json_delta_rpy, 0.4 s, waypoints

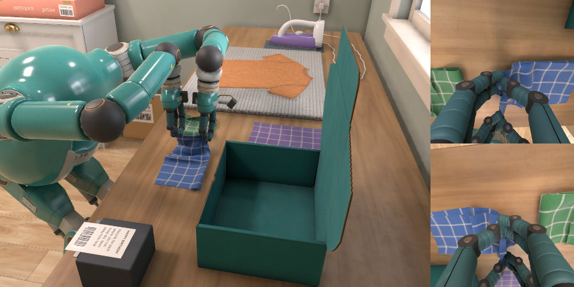R 436 52 817, 6 -2 -100, -21 98 -3, 0, tips 0 0 144, 12 0 145, -12 6 146. L 523 73 814, -4 -6 -100, 21 -98 5, 0, tips 0 4 145, 12 -6 147, -12 -7 146. Base. Camera 953 -783 1382, -36 77 -53, 91 42 0

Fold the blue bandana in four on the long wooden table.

{"right": {"position": {"x": 0.2, "y": -0.4, "z": 1.9}, "thumb": {"thumb_x": 0.0, "thumb_y": 25.3, "thumb_z": -18.2}, "index": {"index_x": 0.0, "index_y": -19.4, "index_z": -12.0}, "middle": {"middle_x": 0.0, "middle_y": -21.9, "middle_z": -11.9}}, "left": {"position": {"x": 0.9, "y": 0.4, "z": 2.0}, "thumb": {"thumb_x": 0.0, "thumb_y": -29.3, "thumb_z": -20.2}, "index": {"index_x": 0.0, "index_y": 24.1, "index_z": -13.8}, "middle": {"middle_x": 0.0, "middle_y": 23.2, "middle_z": -12.4}}, "base": {"forward": -0.1, "left": 0.0, "turn_left": 0.0}}
